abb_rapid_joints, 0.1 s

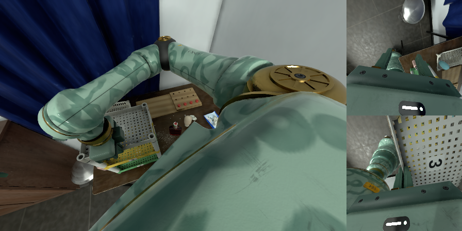R joints 83 16 -87 122 121 -117 83, 299 -16 317, -1 0 -100, 87 -49 -1, 2. L joints 61 50 -56 89 106 -114 -82, 512 328 278, 8 -4 -100, 48 -87 7, 63. Torso joints 428. Base. Head -47 57. Camera 86 -52 703, 37 -40 -84, -74 -68 0
T_ROB_R: MoveAbsJ [83.0,16.3,-87.3,121.6,120.6,-116.5,83.3], vmax, fine, tool0;
T_ROB_R: g_MoveTo 2.2;
T_ROB_L: MoveAbsJ [61.4,49.8,-55.7,89.2,106.3,-113.5,-81.8], vmax, fine, tool0;
T_ROB_L: g_MoveTo 63.3;
Set_torso [428.5];
Set_base [0.0,0.0,0.0];
Set_head [-47.4,56.7];

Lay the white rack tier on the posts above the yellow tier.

T_ROB_R: MoveAbsJ [82.1,16.3,-87.7,121.4,119.2,-116.3,82.9], vmax, fine, tool0;
T_ROB_R: g_MoveTo 0.0;
Set_base [0.1,0.1,0.0];
